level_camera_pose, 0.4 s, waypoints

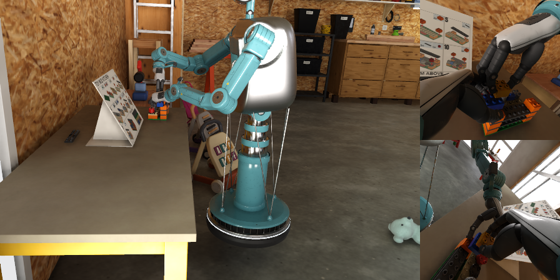R -242 366 1872, 0 100 0, 5 0 -100, 26, tips 15 27 124, 21 68 125, 5 68 125. L -240 410 1862, -2 57 82, 100 0 3, 45, tips 15 -17 125, 21 -76 125, 4 -76 125. Base. Camera 1223, 1 31 95, 100 -5 0
R439591718500600500505500400026t500500500i500500500m500500500 L440602715498557582600500503045t500500500i500500500m500500500 B500500500

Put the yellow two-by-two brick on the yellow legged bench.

R436590721500600500516500401008t501521494i500486496m500492497 L440594706498557582600500503044m500501500
